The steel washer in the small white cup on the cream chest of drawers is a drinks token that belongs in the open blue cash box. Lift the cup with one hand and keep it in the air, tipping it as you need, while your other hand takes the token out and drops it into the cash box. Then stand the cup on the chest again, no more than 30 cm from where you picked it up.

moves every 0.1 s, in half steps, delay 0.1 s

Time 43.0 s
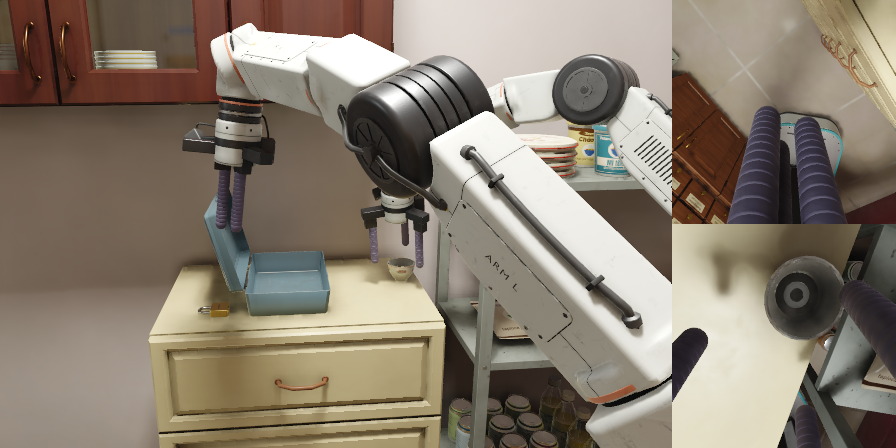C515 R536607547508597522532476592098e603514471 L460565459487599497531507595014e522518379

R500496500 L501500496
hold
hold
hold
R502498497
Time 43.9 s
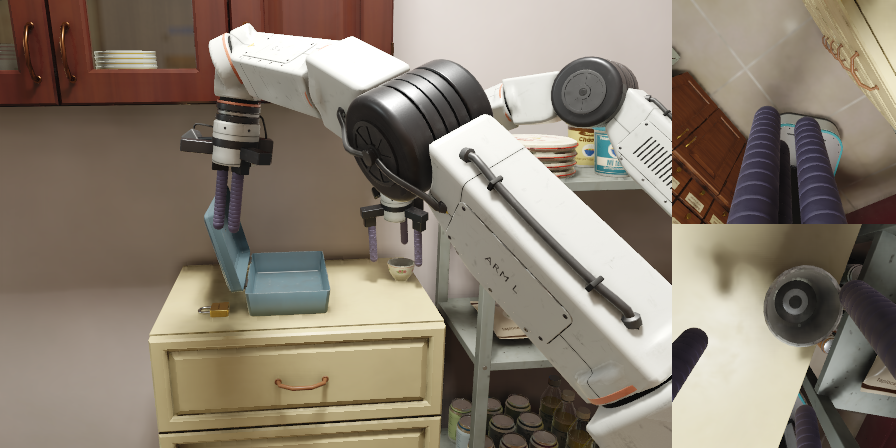C515 R536607548508597522532476592098e603514472 L459565458486599497531507595014e522518378

hold
R502506501
R502514504
R503522507
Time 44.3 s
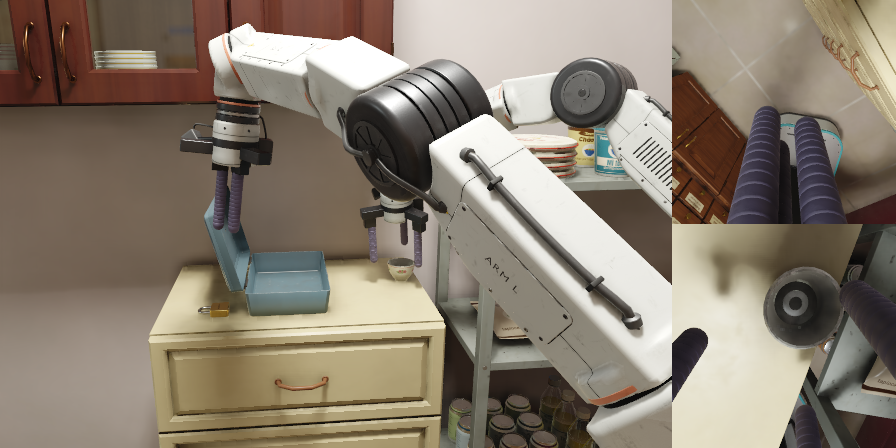C515 R536609548508597522532476592098e603515472 L459565458486599497531507595014e522518378

R501528508
R503532507
R504528505500500500490e486522510
R504518501e488516506
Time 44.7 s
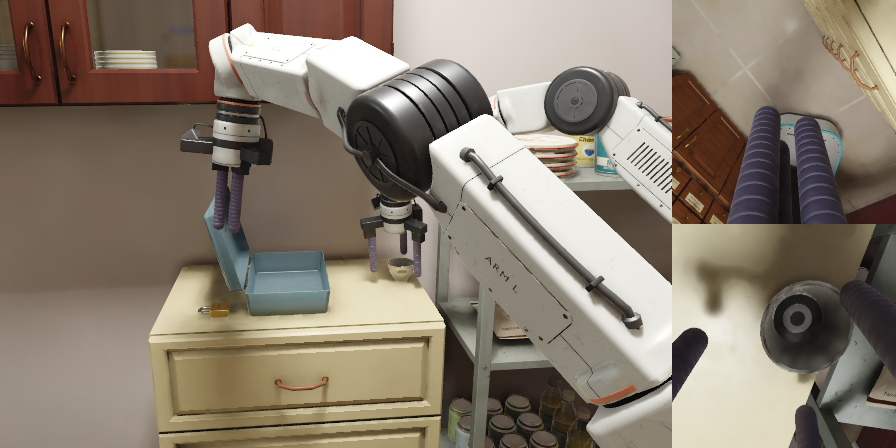C515 R536615551508597522532476592098e601518475 L459565459486599497531507595014e522518378

R503510500e491514506
R501504498
hold
hold
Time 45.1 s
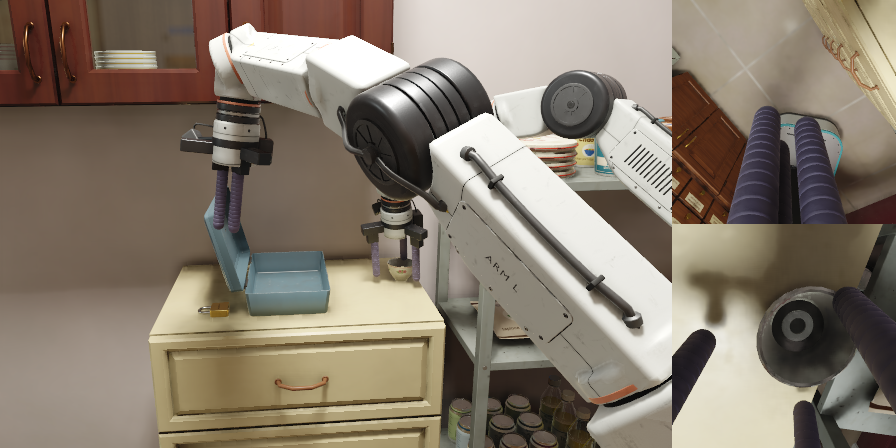C515 R536617551508597522532476592088e601519475 L459565459486599497531507595014e522518378

R502498497502500501480
hold
L503498495
hold
